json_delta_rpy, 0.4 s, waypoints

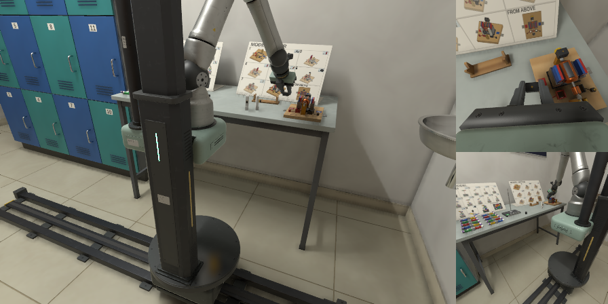R 523 -243 863, 64 -12 -76, -19 -98 0, 27. Base. Camera -733 -447 1141, 83 33 -44, 38 -92 2

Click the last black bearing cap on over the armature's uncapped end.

{"arm": {"position": {"x": -44.3, "y": -78.8, "z": 3.5}, "rotation": {"roll": 0.4, "pitch": 0.3, "yaw": 8.8}, "grip": 0.01}, "base": {"forward": 0.0, "left": 0.2, "turn_left": 0.0}}
